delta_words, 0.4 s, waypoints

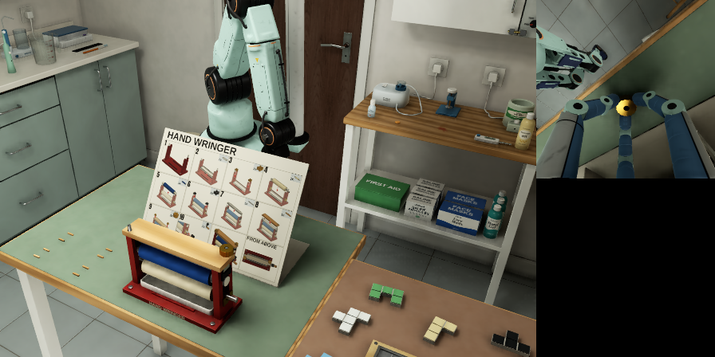R 33 798 1204, 0 100 1, -12 1 -99, 23, tips 0 -18 146, 18 9 146, -18 10 146. Base. Camera 816, 1 50 87, 100 -1 0

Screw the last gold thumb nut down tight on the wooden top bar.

R up 21 tipnear 1 close 15t500511495i485492492m515492492 B499500500
